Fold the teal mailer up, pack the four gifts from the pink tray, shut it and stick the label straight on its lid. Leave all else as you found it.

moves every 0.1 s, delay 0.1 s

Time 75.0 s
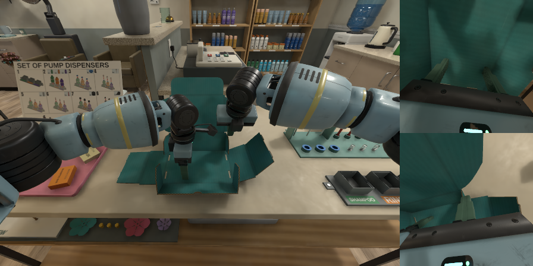C537 R525587361500592539600500499000e587535295 L488605338500600499498499400080e422547298

R498511479504500500500
R499512481
R499511483e507499497
R499511485499500499500
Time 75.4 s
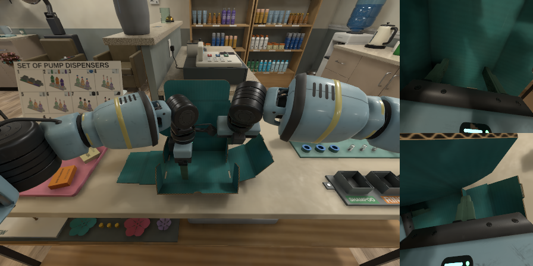C537 R524589352500590544600501499000e593536293 L488606338500600499498499400080e422547298

R498512485
R499513488
hold
hold
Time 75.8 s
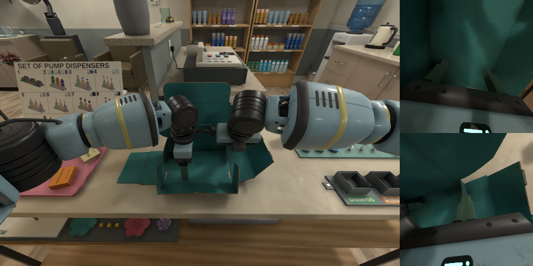C537 R524591348500589545600500499000e594536293 L488606338500600499498499400080e422547298

hold
L497493501
L495473500500499500510
L493456500499499500500
L489454499497498500516
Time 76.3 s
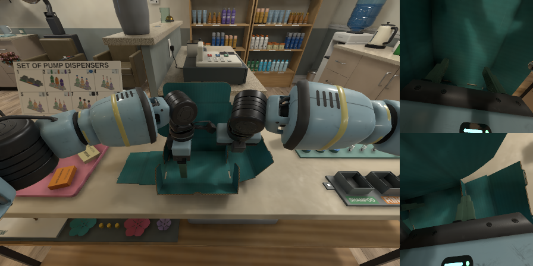C538 R524591347500589545600500500000e595536292 L487601338500600499498499400085e421545297

L479461497495498500500e486480496
L470473493494499500508e478486494
L466491490494499500500e472497492
L469507489495499500500e473503492
